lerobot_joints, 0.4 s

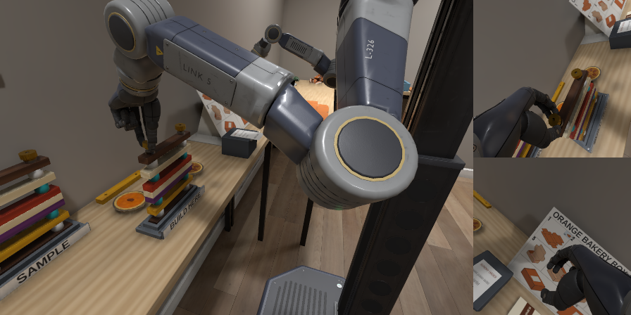R joints 78 46 -72 107 53 -77 4, 471 -289 221, -2 9 -100, 98 19 0, 37, tips 15 21 124, 24 73 125, 7 73 125, -10 40 66, -22 39 60. L joints 81 49 -70 102 67 -79 -28, 455 318 217, 0 0 -100, -83 56 0, 17, tips 15 -32 124, 24 -64 125, 7 -64 125, -11 -43 56, -22 -42 51. Torso joints 741. Base. Camera 131 684 412, 31 -84 -44, -94 -35 2
{"right_j1.pos": 77.8, "right_j2.pos": 46.4, "right_j3.pos": -72.4, "right_j4.pos": 107.4, "right_j5.pos": 52.6, "right_j6.pos": -77.2, "right_j7.pos": 4.3, "right_grip.pos": 39, "right_thumb_x.pos": 14.7, "right_thumb_y.pos": 20.5, "right_thumb_z.pos": 124.2, "right_index_x.pos": 23.9, "right_index_y.pos": 72.6, "right_index_z.pos": 125.4, "right_middle_x.pos": 6.6, "right_middle_y.pos": 72.7, "right_middle_z.pos": 124.8, "right_ring_x.pos": -10.1, "right_ring_y.pos": 40.1, "right_ring_z.pos": 65.9, "right_little_x.pos": -21.7, "right_little_y.pos": 38.8, "right_little_z.pos": 59.9, "left_j1.pos": 81.1, "left_j2.pos": 48.9, "left_j3.pos": -70.4, "left_j4.pos": 101.7, "left_j5.pos": 67.3, "left_j6.pos": -79.3, "left_j7.pos": -27.6, "left_grip.pos": 18, "left_thumb_x.pos": 15.4, "left_thumb_y.pos": -31.9, "left_thumb_z.pos": 123.5, "left_index_x.pos": 24.4, "left_index_y.pos": -64.3, "left_index_z.pos": 125.0, "left_middle_x.pos": 6.7, "left_middle_y.pos": -64.1, "left_middle_z.pos": 124.9, "left_ring_x.pos": -10.5, "left_ring_y.pos": -42.5, "left_ring_z.pos": 55.7, "left_little_x.pos": -22.0, "left_little_y.pos": -41.9, "left_little_z.pos": 50.8, "t1.pos": 740.9, "forward.pos": 0.0, "left.pos": 0.0, "turn_left.pos": 0.0}

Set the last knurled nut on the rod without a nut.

{"right_j1.pos": 77.9, "right_j2.pos": 46.2, "right_j3.pos": -72.5, "right_j4.pos": 107.4, "right_j5.pos": 52.5, "right_j6.pos": -77.1, "right_j7.pos": 4.2, "right_grip.pos": 39, "right_thumb_x.pos": 14.9, "right_thumb_y.pos": 21.0, "right_thumb_z.pos": 124.1, "right_index_x.pos": 23.9, "right_index_y.pos": 73.1, "right_index_z.pos": 125.4, "right_middle_x.pos": 6.7, "right_middle_y.pos": 72.7, "right_middle_z.pos": 124.8, "right_ring_x.pos": -10.1, "right_ring_y.pos": 40.2, "right_ring_z.pos": 65.9, "right_little_x.pos": -21.4, "right_little_y.pos": 38.7, "right_little_z.pos": 59.8, "left_j1.pos": 77.2, "left_j2.pos": 53.1, "left_j3.pos": -68.7, "left_j4.pos": 93.3, "left_j5.pos": 79.6, "left_j6.pos": -83.1, "left_j7.pos": -46.3, "left_grip.pos": 3, "left_thumb_x.pos": 18.4, "left_thumb_y.pos": -50.8, "left_thumb_z.pos": 117.6, "left_index_x.pos": 22.5, "left_index_y.pos": -54.5, "left_index_z.pos": 122.1, "left_middle_x.pos": 5.9, "left_middle_y.pos": -54.2, "left_middle_z.pos": 120.9, "left_ring_x.pos": -10.3, "left_ring_y.pos": -42.5, "left_ring_z.pos": 55.7, "left_little_x.pos": -21.6, "left_little_y.pos": -41.8, "left_little_z.pos": 50.8, "t1.pos": 741.8, "forward.pos": -0.1, "left.pos": -0.2, "turn_left.pos": 0.0}
